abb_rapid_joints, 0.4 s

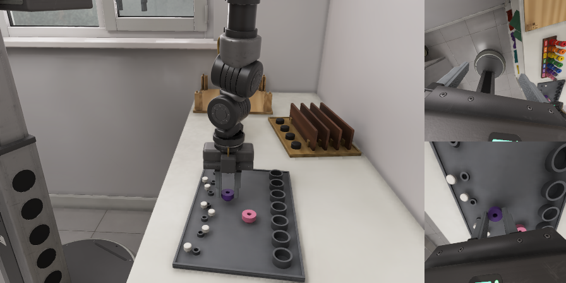R joints 16 86 -103 98 -3 -12 64, 91 -604 38, 0 0 -100, 47 -88 0, 30. L joints 133 -8 -134 106 -32 29 -157, 457 10 418, 0 0 -100, 0 -100 0, 110. Torso joints 908. Camera -478 -911 473, 77 47 -42, 52 -85 0
T_ROB_R: MoveAbsJ [15.7,85.9,-102.8,97.7,-2.9,-11.9,63.6], vmax, fine, tool0;
T_ROB_R: g_MoveTo 29.6;
T_ROB_L: MoveAbsJ [132.9,-7.9,-133.6,106.4,-32.2,29.0,-157.5], vmax, fine, tool0;
T_ROB_L: g_MoveTo 110.0;
Set_torso [908.3];

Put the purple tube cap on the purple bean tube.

T_ROB_R: MoveAbsJ [23.5,90.6,-94.3,108.6,-20.0,-17.2,68.1], vmax, fine, tool0;
T_ROB_R: g_MoveTo 0.0;
T_ROB_L: MoveAbsJ [132.8,-8.0,-133.6,106.3,-32.2,29.0,-157.5], vmax, fine, tool0;
